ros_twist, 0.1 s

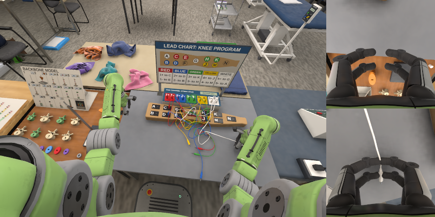R 425 -413 780, 0 0 -100, 90 -43 0, 0, tips 19 -5 129, 18 4 130, -18 10 129, -18 -10 129. L 552 301 846, 0 0 -100, -100 -6 0, 19, tips 18 17 130, 18 -18 131, -18 -18 131, -18 18 131. Base. Camera 105 8 1543, 57 6 -82, 11 -99 0

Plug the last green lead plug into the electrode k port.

right_twist: {linear: {x: -0.028, y: 0.044, z: -0.006}, angular: {x: 0.00, y: 0.00, z: -0.13}}
right_gripper: {position: 0.001}
right_thumb: {thumb_x: 0.000, thumb_y: 0.000, thumb_z: 0.000}
right_index: {index_x: 0.000, index_y: 0.000, index_z: 0.000}
right_middle: {middle_x: 0.000, middle_y: 0.000, middle_z: 0.000}
right_ring: {ring_x: 0.000, ring_y: 0.000, ring_z: 0.000}
left_twist: {linear: {x: 0.000, y: 0.000, z: 0.000}, angular: {x: 0.00, y: 0.00, z: 0.00}}
left_gripper: {position: 0.019}
left_thumb: {thumb_x: 0.000, thumb_y: 0.000, thumb_z: 0.000}
left_index: {index_x: 0.000, index_y: 0.000, index_z: 0.000}
left_middle: {middle_x: 0.000, middle_y: 0.000, middle_z: 0.000}
left_ring: {ring_x: 0.000, ring_y: 0.000, ring_z: 0.000}
cmd_vel: {linear: {x: 0.000, y: 0.000}, angular: {z: 0.00}}
